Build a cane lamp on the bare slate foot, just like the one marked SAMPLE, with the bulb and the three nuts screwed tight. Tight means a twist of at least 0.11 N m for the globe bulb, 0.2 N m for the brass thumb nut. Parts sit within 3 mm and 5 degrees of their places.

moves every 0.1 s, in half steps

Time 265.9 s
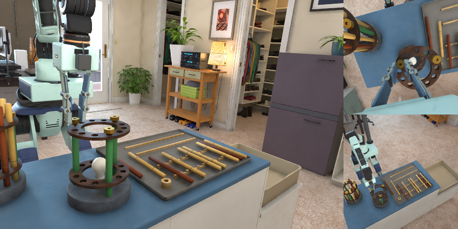C515 R438550409494600506572500569024e391450469

hold
hold
R500506500498546502500
R500506500495592506500
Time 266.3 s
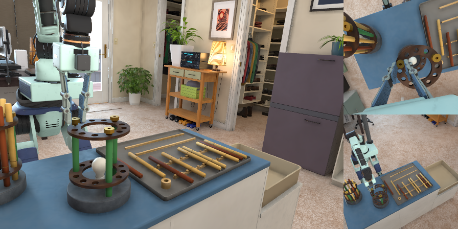C515 R438550409494600507581501558024e391450469

R502506502493608509500
R502506502493610509500
R504506502493612507500
R504506502493604507500
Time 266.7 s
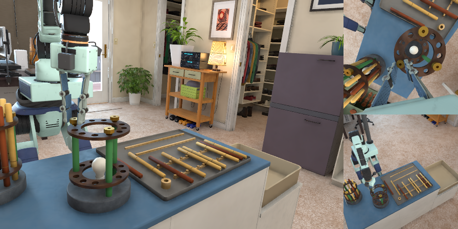C515 R438550408494600507598507480024e396449472

R506504501495580506500
R508504501496554504500
R508504501496540502500
R508504501498536502500
